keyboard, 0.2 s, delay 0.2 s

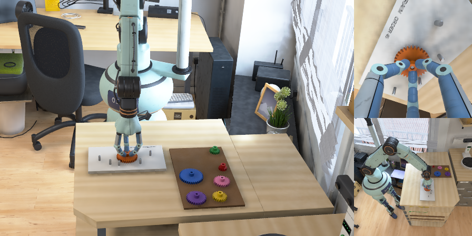R -115 1001 1485, 0 100 -4, 23 -4 -97, 13, tips 0 -15 147, 12 6 147, -13 7 146. Base. Camera 1042, 3 50 87, 100 -6 0

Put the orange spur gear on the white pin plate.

> z3 thumb 0 -11 4 index 10 8 5 middle -9 6 4
